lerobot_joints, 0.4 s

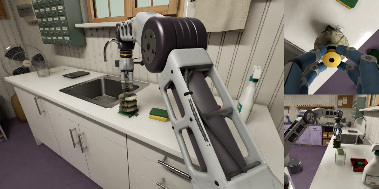R joints -6 40 53 1 87 -167, 988 75 154, 0 1 -100, -99 13 0, 17, tips 18 -16 147, 18 17 147, -18 17 146, -18 -17 147. Torso joints 311. Base. Head -14 24. Camera 331 167 407, 88 -23 -41, -25 -97 0
{"j1.pos": -6.1, "j2.pos": 39.8, "j3.pos": 52.7, "j4.pos": 0.7, "j5.pos": 87.3, "j6.pos": -166.6, "grip.pos": 13, "thumb_x.pos": 18.2, "thumb_y.pos": -16.4, "thumb_z.pos": 146.9, "index_x.pos": 18.4, "index_y.pos": 16.6, "index_z.pos": 146.5, "middle_x.pos": -18.4, "middle_y.pos": 17.4, "middle_z.pos": 146.4, "ring_x.pos": -18.4, "ring_y.pos": -16.7, "ring_z.pos": 146.8, "t1.pos": 310.8, "forward.pos": 0.0, "left.pos": 0.0, "turn_left.pos": 0.0, "pan.pos": -14.5, "tilt.pos": 24.2}

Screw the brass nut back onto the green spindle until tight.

{"j1.pos": -6.1, "j2.pos": 39.8, "j3.pos": 52.8, "j4.pos": 0.7, "j5.pos": 87.2, "j6.pos": -132.5, "grip.pos": 0, "thumb_x.pos": 18.2, "thumb_y.pos": -9.4, "thumb_z.pos": 143.8, "index_x.pos": 18.4, "index_y.pos": 6.2, "index_z.pos": 142.4, "middle_x.pos": -18.4, "middle_y.pos": 6.7, "middle_z.pos": 142.4, "ring_x.pos": -18.4, "ring_y.pos": -6.8, "ring_z.pos": 142.6, "t1.pos": 310.8, "forward.pos": -0.1, "left.pos": 0.0, "turn_left.pos": 0.0, "pan.pos": -14.3, "tilt.pos": 24.2}
